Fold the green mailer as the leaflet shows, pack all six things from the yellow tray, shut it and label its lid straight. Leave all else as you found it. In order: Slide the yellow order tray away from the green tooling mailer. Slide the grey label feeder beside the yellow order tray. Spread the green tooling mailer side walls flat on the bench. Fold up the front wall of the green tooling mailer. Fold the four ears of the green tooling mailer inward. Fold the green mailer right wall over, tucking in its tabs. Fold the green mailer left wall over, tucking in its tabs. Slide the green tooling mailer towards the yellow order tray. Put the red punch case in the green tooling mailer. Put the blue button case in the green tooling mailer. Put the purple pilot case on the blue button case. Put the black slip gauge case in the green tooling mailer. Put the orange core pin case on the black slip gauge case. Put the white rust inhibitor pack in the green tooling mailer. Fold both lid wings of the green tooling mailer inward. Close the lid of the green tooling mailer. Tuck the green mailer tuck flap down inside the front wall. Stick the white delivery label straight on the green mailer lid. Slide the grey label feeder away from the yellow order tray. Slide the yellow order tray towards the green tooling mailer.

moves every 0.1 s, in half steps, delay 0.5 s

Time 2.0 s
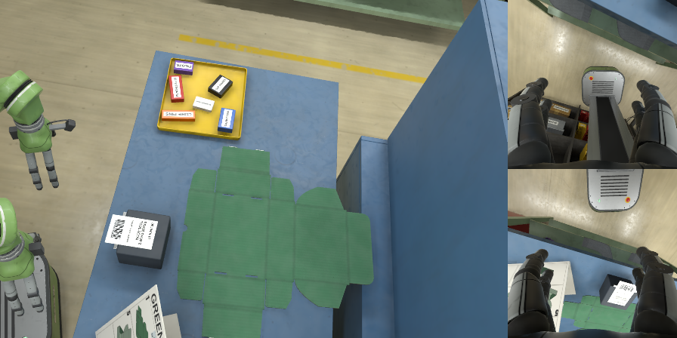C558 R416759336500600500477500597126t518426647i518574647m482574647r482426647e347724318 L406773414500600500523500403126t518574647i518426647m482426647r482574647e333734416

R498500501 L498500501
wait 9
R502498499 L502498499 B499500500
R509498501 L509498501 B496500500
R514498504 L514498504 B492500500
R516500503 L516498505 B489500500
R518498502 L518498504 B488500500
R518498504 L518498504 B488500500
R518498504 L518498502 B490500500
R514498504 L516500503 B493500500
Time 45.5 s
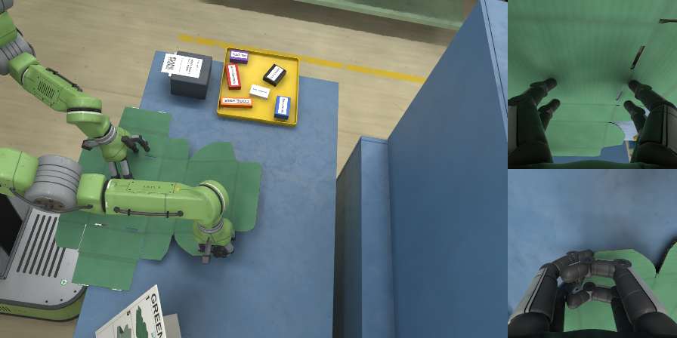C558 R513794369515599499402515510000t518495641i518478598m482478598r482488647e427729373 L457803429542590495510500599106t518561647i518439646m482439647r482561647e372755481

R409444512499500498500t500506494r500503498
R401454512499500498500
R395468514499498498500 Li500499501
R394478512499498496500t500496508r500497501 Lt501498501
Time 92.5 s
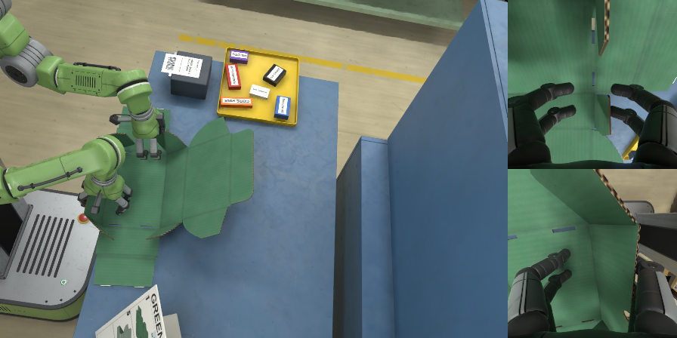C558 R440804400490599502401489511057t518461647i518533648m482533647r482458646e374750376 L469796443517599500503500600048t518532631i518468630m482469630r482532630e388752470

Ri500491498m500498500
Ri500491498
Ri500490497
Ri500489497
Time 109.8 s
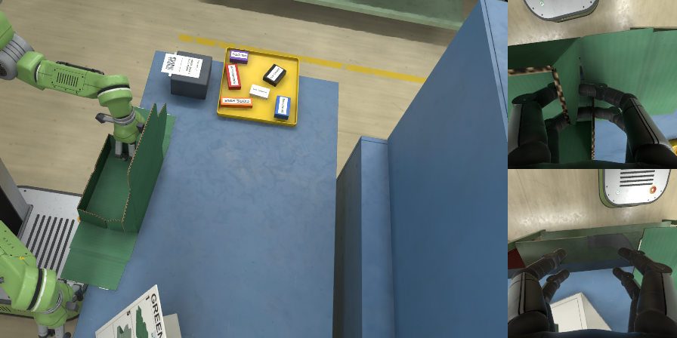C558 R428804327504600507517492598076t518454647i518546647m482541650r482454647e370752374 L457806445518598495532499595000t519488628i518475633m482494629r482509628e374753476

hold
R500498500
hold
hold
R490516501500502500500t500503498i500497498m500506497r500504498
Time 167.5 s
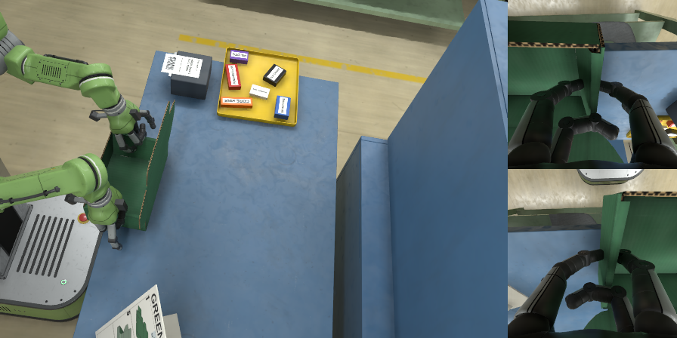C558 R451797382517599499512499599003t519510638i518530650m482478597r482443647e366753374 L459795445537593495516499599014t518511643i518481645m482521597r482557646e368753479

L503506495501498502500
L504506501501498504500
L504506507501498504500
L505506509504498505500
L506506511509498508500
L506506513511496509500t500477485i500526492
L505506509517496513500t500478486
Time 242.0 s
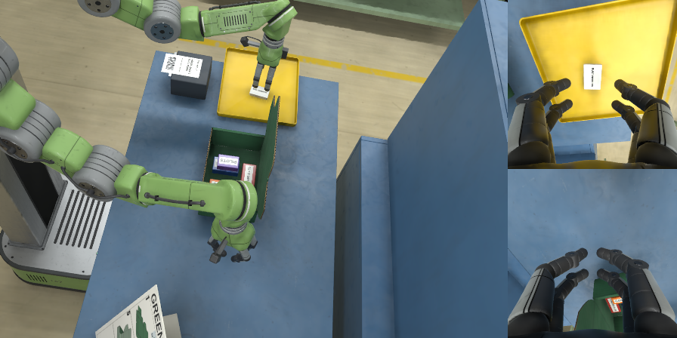C558 R523777361508600499410508543012t519486646i518514646m482515646r482486646e447737386 L546787507500600500525500597064t519540646i518460647m482460646r482540647e469736504

hold
L497498499
hold
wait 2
L496512501t500495500i500505500m500505500r500495500
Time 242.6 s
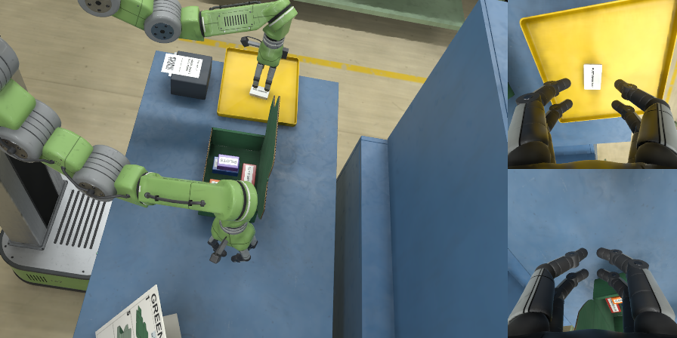C558 R523777361508600499410508543012t519486646i518514646m482515646r482486646e448737386 L546787507500600500525500597064t519540646i518460647m482460646r482540647e469736504

L496528501
L496544501t500495500i500505500m500505500r500495500
L498554501t500495500i500505500m500505500r500495500
L498554501t500495500i500505500m500505500r500495500
L496546501t500495500i500505500m500505500r500495500
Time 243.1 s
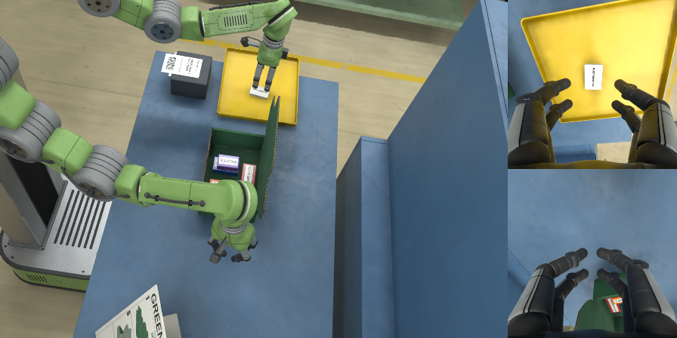C558 R523777361508600499410508543012t519486646i518514646m482515646r482486646e448737386 L546787507500600500525500597064t519540646i518460647m482460646r482540647e469736504

L496532501t500495500i500505500m500505500r500495500
L496522499t500495500i500505500m500505500r500495500
L497510499t500495500i500505500m500505500r500495500
Lt500495500i500505500m500505500r500495500
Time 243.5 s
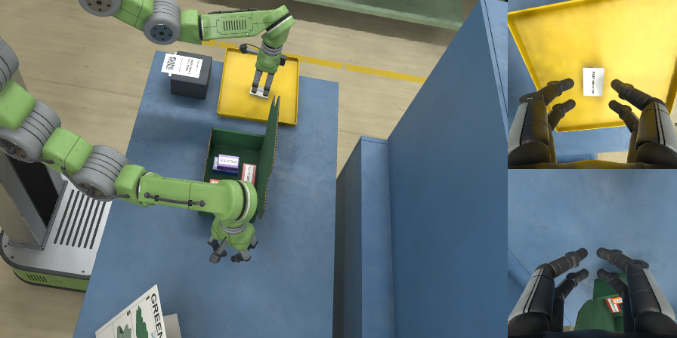C558 R523777361508600499410508543012t519486646i518514646m482515646r482486646e448737386 L546794507499600500525500597054t519534646i518465647m482465646r482535647e469737504

Lt500501500i500501500m500501500r500499500
Lt500495499i500508498m500507498r500493498
L498496501t500489496i500516495m500515495r500485495
L498490501t500485495i500521493m500520493r500479493
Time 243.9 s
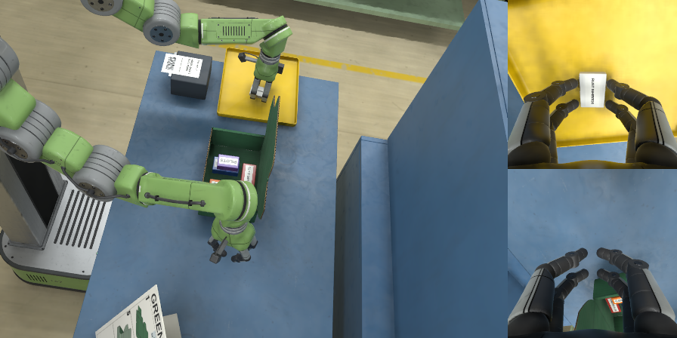C558 R523777361508600499410508543012t519486646i518514646m482515646r482486646e448737386 L546804507499600500525500597040t519527646i518471647m482472646r482529647e469738504

L498474501
L495460497r500481494
L492446482500498500500
L485438463500496500500
L480432439500494500500
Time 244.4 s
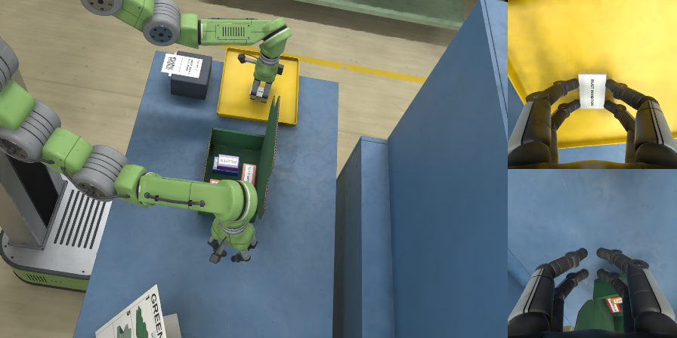C558 R523777361508600499410508543012t519486646i518514646m482515646r482486646e448737386 L546804507500600500525500597036t519525647i518474647m482474646r482526646e469738504

L473432420501492502500
L464442407501492502500
L455460399499492503500
L449476393499492503500
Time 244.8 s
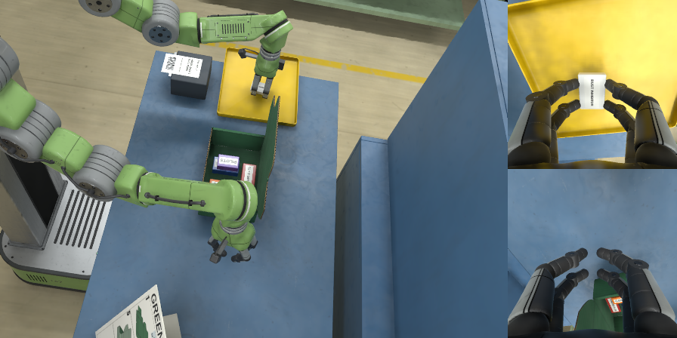C558 R523777361508600499410508543012t519486646i518514646m482515646r482486646e448737386 L546797505500600500524500597035t519524646i518474646m482475646r482525646e468738503

L445486392501492502500
L445490392500492500500
L446492391498492501500
L454494395
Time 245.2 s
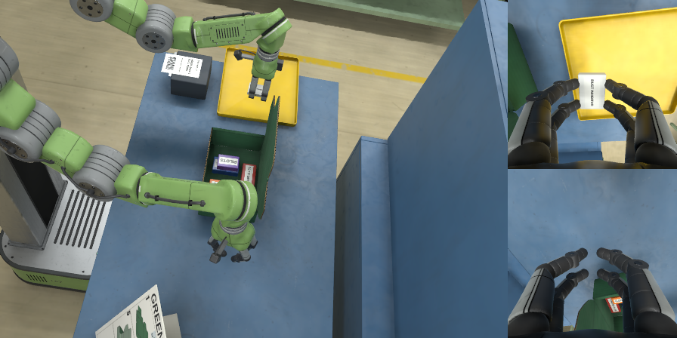C558 R523777361508600499410508543012t519486646i518514646m482515646r482486646e448737386 L541784490501600500519499598035t519524646i518474646m482475646r482525646e465739496

L462498401499496503500
L474500405
L483502411
L486504414
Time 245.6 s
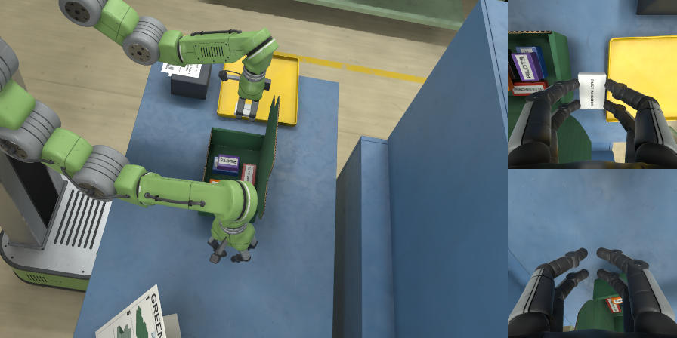C558 R523777361508600499410508543012t519486646i518514646m482515646r482486646e448737386 L530780467501600501513499599035t519524646i518474646m482475646r482525646e459741487

L486504414
L488502413
L488502420
L490500438
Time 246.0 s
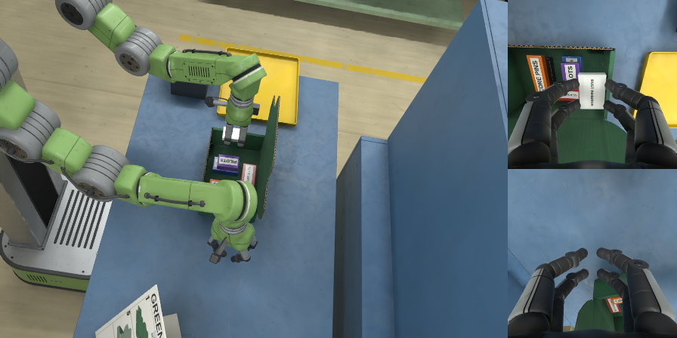C558 R523777361508600499410508543012t519486646i518514646m482515646r482486646e448737386 L524780447500600500510500600035t519524646i518474646m482475646r482525646e457740477

L493500460
L496498482
hold
hold
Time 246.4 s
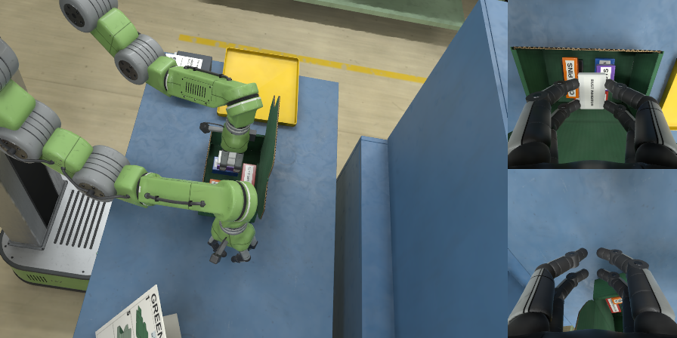C558 R523777361508600499410508543012t519486646i518514646m482515646r482486646e448737386 L521781426499600501510499600035t519524646i518474646m482475646r482525646e459736467

hold
hold
hold
hold
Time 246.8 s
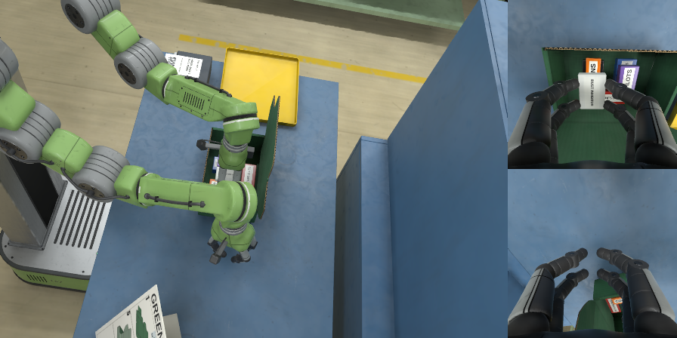C558 R523777361508600499410508543012t519486646i518514646m482515646r482486646e448737386 L520781415499600500510500600035t519524646i518474646m482475646r482525646e460733462

L499500504
hold
L497498505
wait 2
L499516503
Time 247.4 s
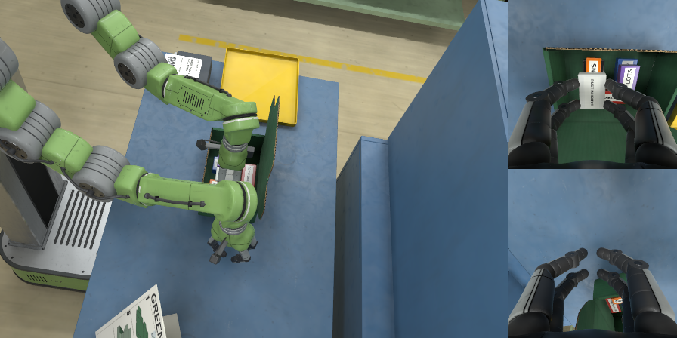C558 R523777361508600499410508543012t519486646i518514646m482515646r482486646e448737386 L520781415500600500510500600035t519524646i518474646m482475646r482525646e460733462

L499538503
L497556503
L497558503
L497544503
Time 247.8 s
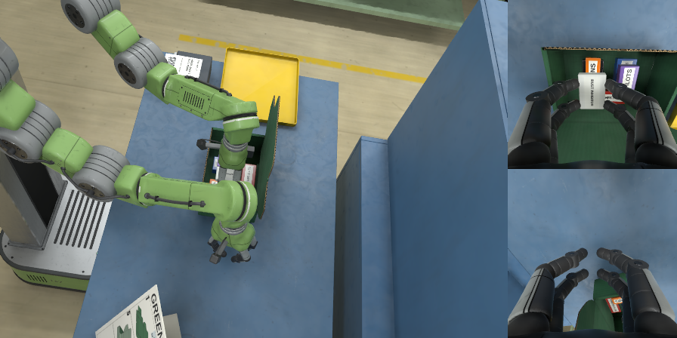C558 R523777361508600499410508543012t519486646i518514646m482515646r482486646e448737386 L520782416500600500510500600035t519524646i518474646m482475646r482525646e460733462

L497522503
L499506503
hold
L499498503
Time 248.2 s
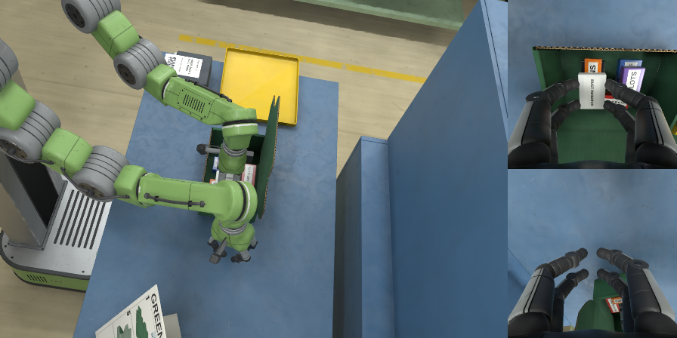C558 R523777361508600499410508543012t519486646i518514646m482515646r482486646e448737386 L520789416499600500510500600035t519524646i518474646m482475646r482525646e459735462

hold
Lt500490497i500516496m500515496r500486496
L497496503t500497499i500505499m500505499r500495499
L497494503t500501500i500499500m500499500r500501500
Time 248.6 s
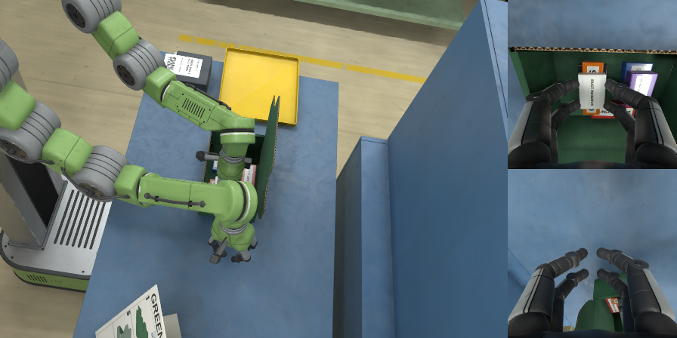C558 R523777361508600499410508543012t519486646i518514646m482515646r482486646e448737386 L520795416499600500510500600035t519524646i518474646m482475646r482525646e459736463

L497492503t500501500i500499500m500499500r500501500
L497488503t500502500i500498500m500498500r500501500
L498474501t500502500i500498500m500498500r500502500
L499458503t500503500i500497500m500497500r500503500
L499450503i500498500m500498500
L497456503t500502500
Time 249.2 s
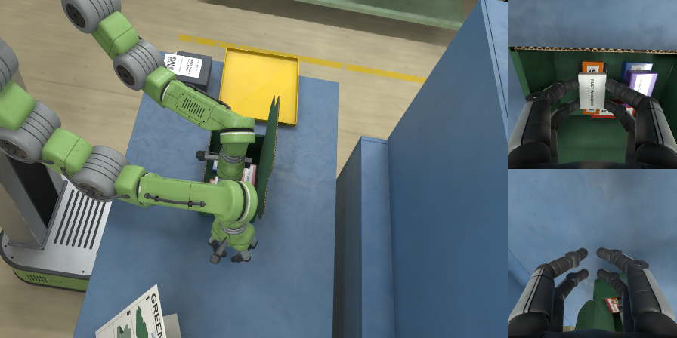C558 R523777361508600499410508543012t519486646i518514646m482515646r482486646e448737386 L520795416500600500510500600037t519526646i518473647m482474646r482526646e458736463

L497474503m500499500
L499490503r500501500
Lt500501500
hold
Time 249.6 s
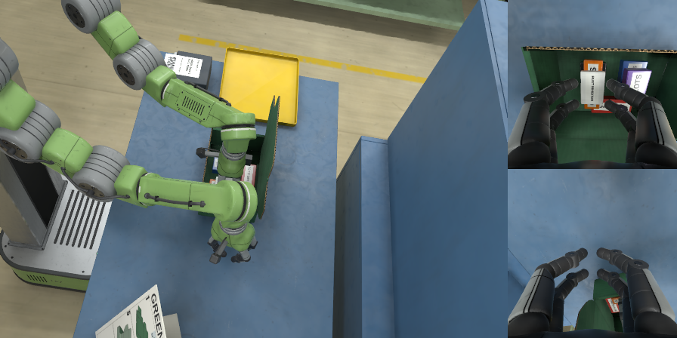C558 R523777361508600499410508543012t519486646i518514646m482515646r482486646e448737386 L520790416500600500510500600042t519528646i518470647m482471646r482529646e459735463

R497498505500502500500 L497496503500502500500t500498500i500503500m500502500r500498500
R493498517503514497500 L497484509501510497500t500492500i500508500m500508500r500492500
R489500531506528492500 L499466517503522497500t500489500i500512500m500511500r500489500
R482502553512548485500 L501440529504536494500t500488500i500512500m500511500r500489500
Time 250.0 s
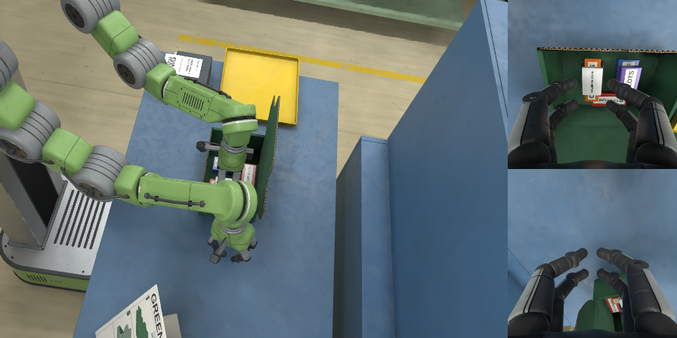C558 R523777361508600499410508543012t519486646i518514646m482515646r482486646e448737386 L520784416500600500510500600045t519530646i518469647m482470646r482530646e459734462

R476504573516566480500 L504420537506550492500t500498500i500502500m500501500r500499500
R473506587518578477500 L504408543508560491500t500491497i500514495m500514496r500486496
R472506592520584477500 L505402547508564491500t500498500i500503500m500502500r500498500
R474508591521584476500 L508398548509564490500t500497501i500503501m500503501r500497501
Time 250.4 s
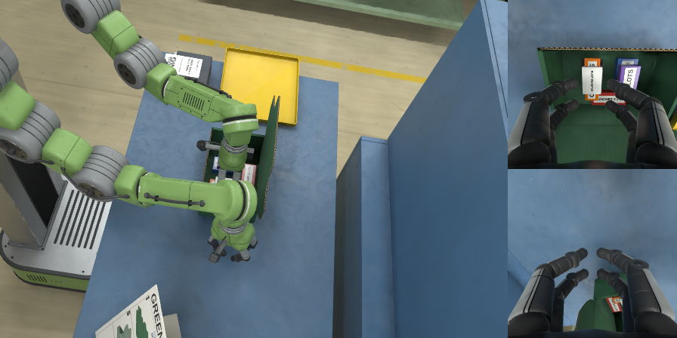C558 R523777362509600500412508547012t519486646i518514646m482515646r482486646e447738386 L520783416500600500513500599040t519528646i518472647m482472646r482528646e459734462

R476508586520580477500e462528524 L508398548510564492500t500495499i500507498m500508498r500492498e486406526
R479506570517566482500e473522520 L511402545510566492500t500480491i500528485m500528486r500471486e482396529
R484504552514548485500 L517404543509568490500t500497499i500504499m500504499r500496499e490412527
R489504531508528491500 L534416533509566490500t500507503i500490504m500491504r500509504
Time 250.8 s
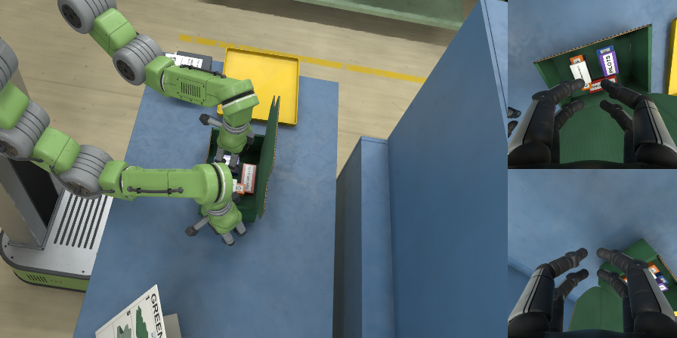C558 R519778376523597502443512581012t519486646i518514646m482515646r482486646e436748393 L521768423507600503545495589019t519518646i518483646m482482646r482519646e458732464

R494500515503512497500 L554426517508564491500r500509504
R499500503502504499500 L573444503508560491500
L578456495508556491500i500497501m500498501
L563470493506544492500
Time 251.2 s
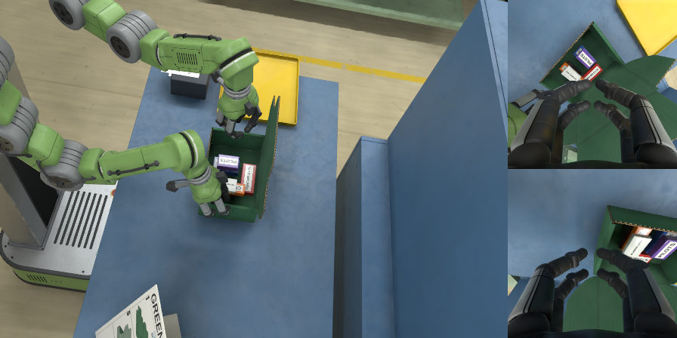C558 R514779392537593499492505600012t519486646i518514646m482515646r482486646e422758401 L523749431514599504576487563005t519511645i518491644m482490644r482510645e455716470

L541478497502530493500
L519488500
L503494501499504496500
hold
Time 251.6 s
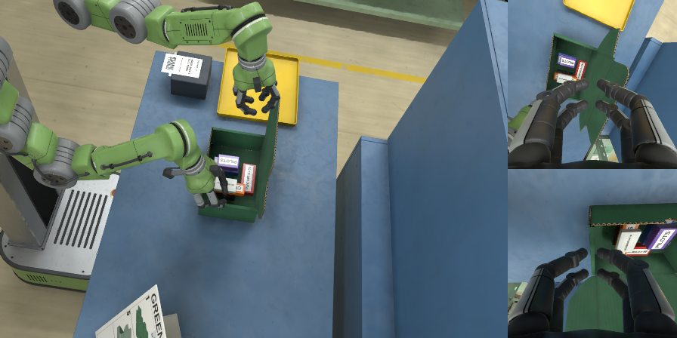C558 R513779397542591496510500599012t519486646i518514646m482515646r482486646e419759402 L535732437522598501597478514012t519514646i518487646m482486646r482514646e460704471

hold
hold
hold
L498500501
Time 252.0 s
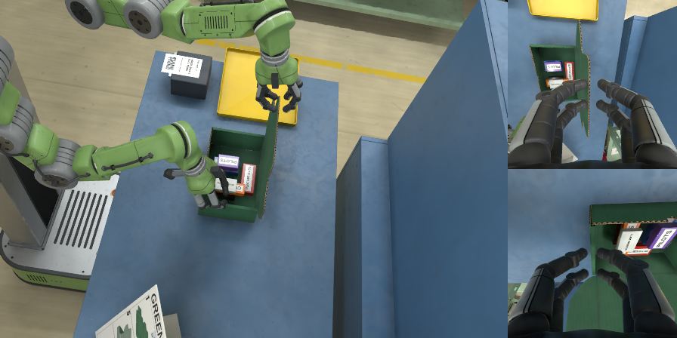C558 R513780397542591496510500599012t519486646i518514646m482515646r482486646e418759402 L545727436525597498596475491013t519515646i518486646m482485647r482514647e467698470

hold
L496500501
hold
hold
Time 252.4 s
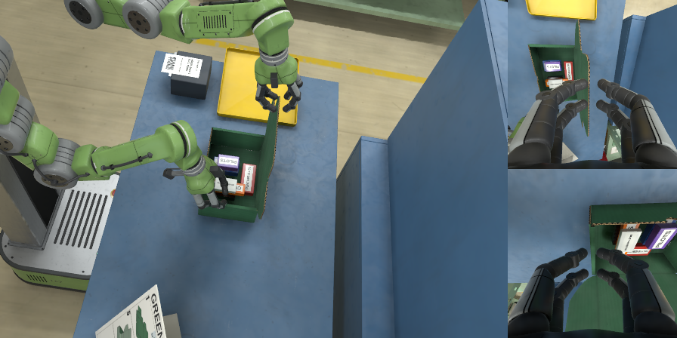C558 R513780397542591496510500599012t519486646i518514646m482515646r482486646e419759402 L545727436526597498596474490013t519515646i518486646m482485647r482514647e467699470

hold
R498502501t500504500i500495500m500496500r500504500 L499504503t500495500i500504500m500505500r500495500
R498504501 L501510502
R498510501t500504500i500495500m500496500r500505500 L501514502t500495500i500504500m500506500r500495500
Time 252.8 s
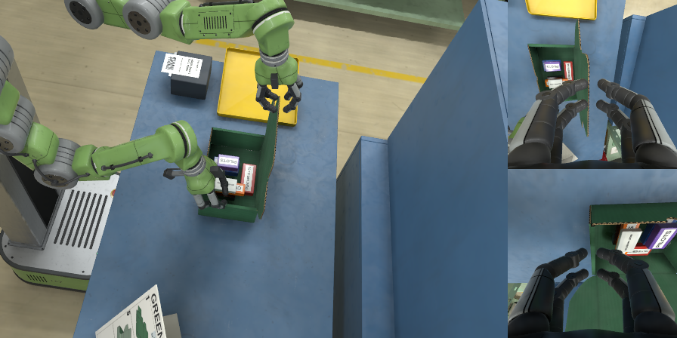C558 R513780397542591496510500599012t519486646i518514646m482515646r482486646e419759402 L545727436526597498596474491013t519515646i518486646m482485647r482514647e466699470

R498514501t500504500i500495500m500496500r500505500 L500514500t500495500i500504500m500506500r500495500
R498516501t500504500i500495500m500496500r500505500 L498514501t500495500i500504500m500506500r500495500
R498516501t500504500i500495500m500496500r500505500 L496514501t499496500i500505500r500495500
R499516503t500504500m500496500 L492516503i500505500
R499516503t500503498i500494497m500495498r500505498 L486520503499500498500t500492496i500512494m500513494r500486493
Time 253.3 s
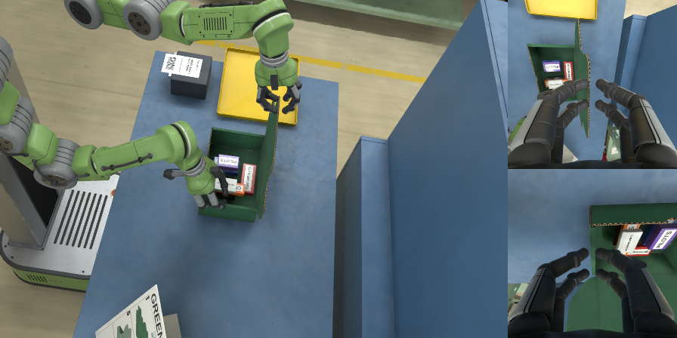C558 R513780397542591496510500599006t519489646i518511647m482512646r482488646e418759402 L545729436526597498596474491007t519511646i518488646m482489647r482511647e467700470

R498512501t500504498i500493497m500494497r500506497 L474520505500500494500t500487493i500518490m500517491r500478488
R497512499m500494498 L462520506499500490500t500494497i500508496m500505498r500487494
R497512499m500495498 L454520507499500492500t500494498m500505499r500486494
L449522507501500496500
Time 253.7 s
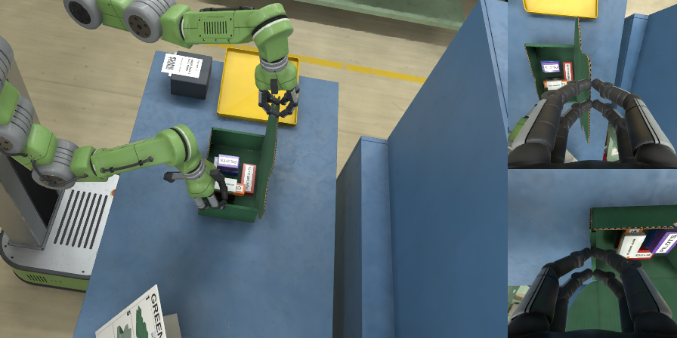C558 R513784397542591496510500599000t519493647i518507647m482508646r482493647e417760402 L546732436526597498596474491000t519506647i518492647m482495647r482508648e466702470

L449526507502500499500
Ri500495499 L452532508503500501500
Rr500505498 L456540506
L461548505
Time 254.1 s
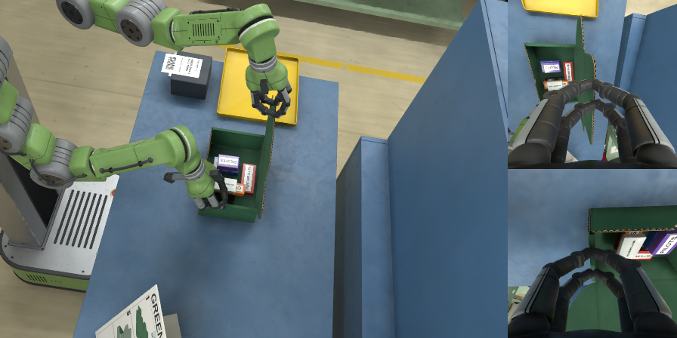C558 R513785397542591496510500599000t519493646i518505646m482507646r482495646e417760402 L541733436532595496594468491000t518505646i518494646m482500644r482510648e461708472

Rt500503498i500495498 L470556504
Rm500496498 L480560505
L492558503t500495498
Rt500503499 L502556499
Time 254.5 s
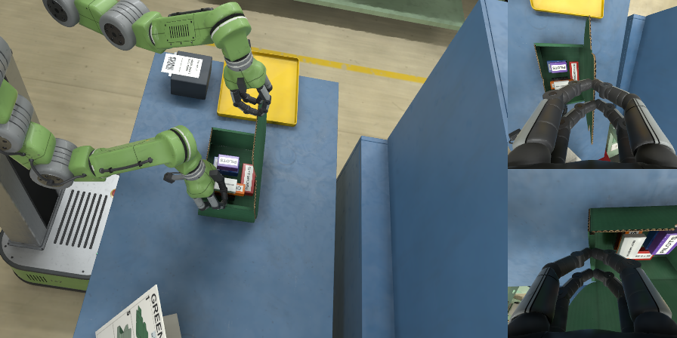C558 R513785397542591496510500599000t519493646i518505646m482507646r482495646e417760402 L530735437536593496593464491000t518505646i518493646m482500644r482510648e452715474

Ri500496499 L512550498
L520546497
Rr500504498 L530540496t500493497i500510496m500509496r500486494
L532534495i500512495m500510495r500485494
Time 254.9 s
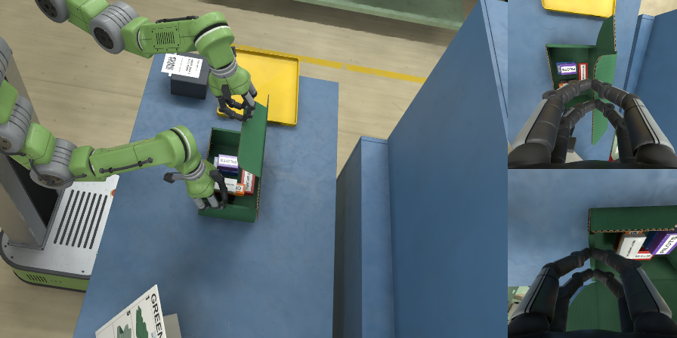C558 R513785397542591496510499599000t519493646i518505645m482507646r482494646e417760402 L523743438535594496593465491000t518504646i518493646m482499645r482510648e445722477

Rt500503499 L518516498501500502500t500492496i500513494m500512494r500484493
Ri500497499 L498496501501500504500t500491495i500514493m500513493r500483492
L484462501502500512500t500490495i500515493m500515493r500482491
R495508497t500502498 L482436502503500520500t500496498i500506497m500506497r500491496
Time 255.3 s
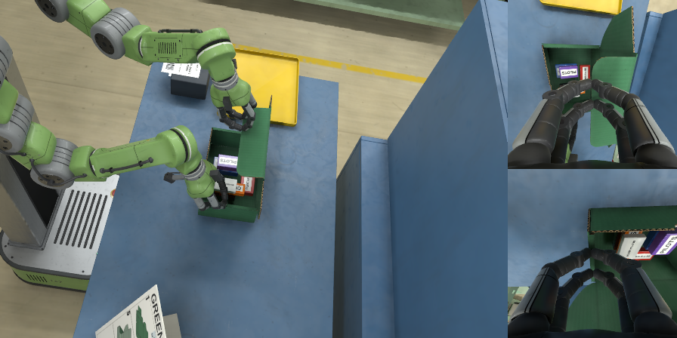C558 R513785397542591496510500599000t519493646i518505645m482507646r482494646e417760402 L525753438534594496593466491000t518504646i518493646m482497646r482508648e445727477

R496496499 L502422499503500527500t500498499i500504498m500503498r500493497
R497484499t500502499 L524420496503500528500
R499474498i500496499 L530432496503498522500i500504498
R498472501m500497498 L523452499503500514500
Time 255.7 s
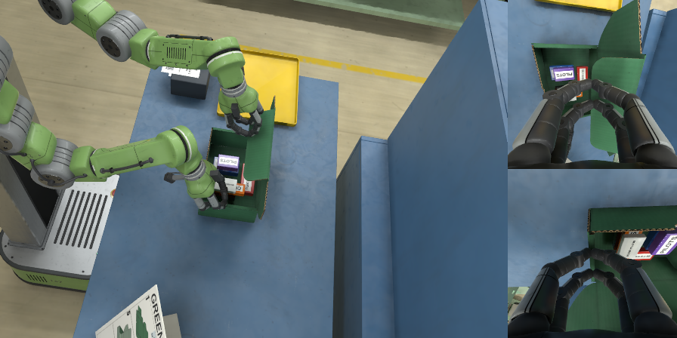C558 R513785397542591496510499599000t519493646i518505645m482507646r482494646e417760402 L529757437532595497594467491000t518504646i518493646m482497646r482507648e448727476

R497480503 L509474501501500508500t500498498m500504498r500494496
hold
Lr500494497
hold
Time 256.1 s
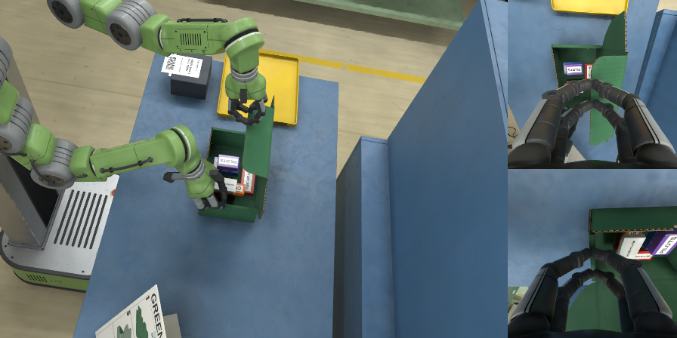C558 R513784397542591496510500599000t519493645i518506645m482507646r482494646e417760402 L529742437516599498598484490000t518505646i518493646m482495646r482508648e457710473

R499500496500496500500t500502499i500497499r500503498 L499500504t500498499i500503499m500503499r500495498
R502496480497482499500t500494500i500506500m500505500r500494500 L503504522496500499500t500506501i500495501m500494501r500503500
R504492461496464499500t500479502i500522502m500520502r500478502 L508508544494500500500t500521502i500480502m500477502r500520501
R506486437494440500500t500470501i500532501m500529501r500469501 L514514571489502499500t500530501i500471501m500468501r500530500
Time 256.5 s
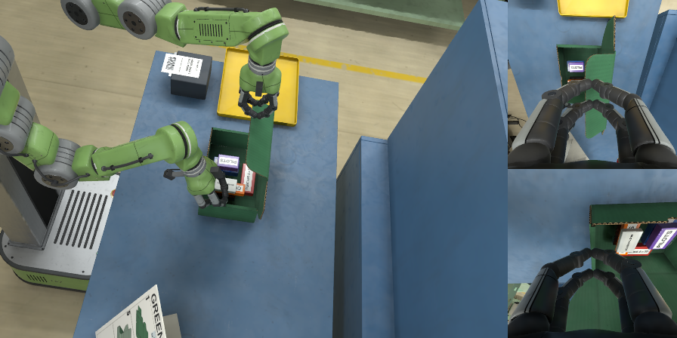C558 R513780397542591496510500599000t519493646i518506646m482508646r482495646e418759402 L533736437508600500599492490000t518505646i518493646m482495646r482508647e463700471

R509484419494422500500t500476500i500527500m500525500r500474500 L517518594485502501500t500525500i500475500m500473500r500526500
R513482413492414501500t500488499i500515499 L519520606484502501500t500513499r500515499
R522480416491412499500 L521520605484502501500i500494499
R544476437491412499500m500502500 L523524600485502501500
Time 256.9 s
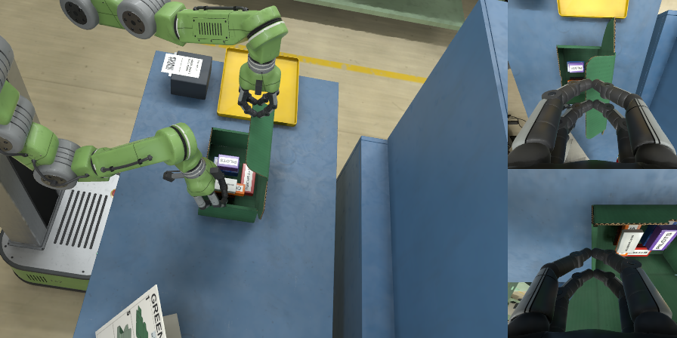C558 R513780395542591498505500600000t519491646i518506646m482508646r482494646e419759402 L533736438508600498599492491000t518507646i518492646m482494646r482508647e463701473

R564474457489412499500t500501500 L524532589485500501500
R578472474489412499500i500499500 L525552568484500503500m500501500r500499500e514528542
R580472481491418499500m500499500 L528574545485502501500t500499500r500499500e515534533
R564476489493438498500t500501500r500501500 L529588528485502501500i500501500
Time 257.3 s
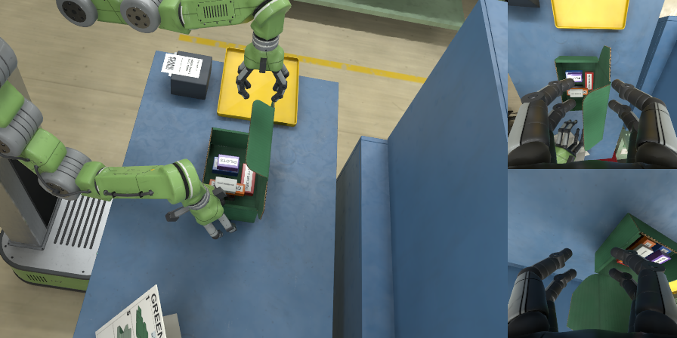C558 R516777380538591515454505589059t519462647i518537647m482536647r482464647e426755393 L536740456508599489599491490057t518537647i518464647m482464647r482536647e463707484

R540486495493458498500 L527592516485500501500
R517492501495480497500 L520574510487500498500
L513554506491500497500
R494496502499500498500 L506526504
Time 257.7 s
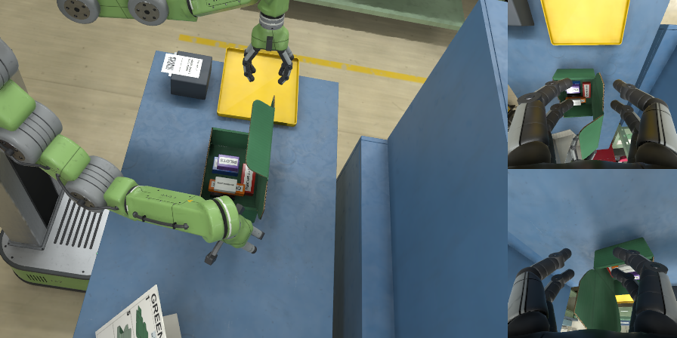C558 R528772370523592531410508542060t519462647i518538647m482538646r482462647e447740380 L541747474507597477599491491060t518538647i518462647m482462647r482538647e464713496

hold
hold
L497500499500500500500
R499500504t500503500i500497500m500497500r500503500 L497500497t500497500i500503500m500503500r500497500
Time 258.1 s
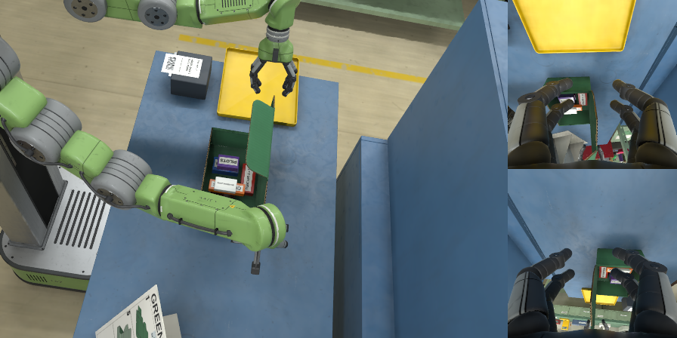C558 R538769368512593534401510510059t519463647i518538647m482537646r482463647e460726376 L548766478506594467599491490058t518537647i518463647m482462647r482538647e467721500

R499502517500502500500t500509500i500492500m500492500r500508500 L496502487500498500500t500491500i500508500m500509500r500491500
R500506532501504502500t500512500i500488500m500488500r500512500 L494506470499496503500t500488500i500512500m500512500r500488500
R502510550501506502500t500512500i500488500m500488500r500512500 L492510450499494503500t500488500i500512500m500512500r500488500
R505512566501508504500t500513500i500488500m500488500r500512500 L491512436499492503500t500487500i500512500m500513500r500487500
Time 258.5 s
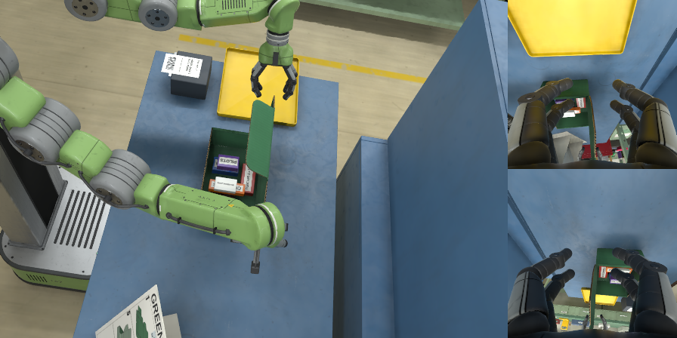C558 R538769368513593533401510510059t519463647i518538647m482537646r482463647e460726377 L549769479507594465599489490058t518537647i518463647m482462647r482538647e468722501

R504514568502514506500t500511500i500488500m500488500r500512500 L490514432499486504500t500492500i500509500
R502512563503522508500t500506500i500495500m500495500r500505500 L488514441498478507500t500490496i500514495m500515495r500485495
R494508544506542513500t500503500i500494500m500495500r500505500 L485508461497458516500t500498500i500502500m500503500r500497500
R487502525509562520500t500508497i500489496m500490496r500510496 L482502479497438522500t500497499i500504499m500505499r500495499
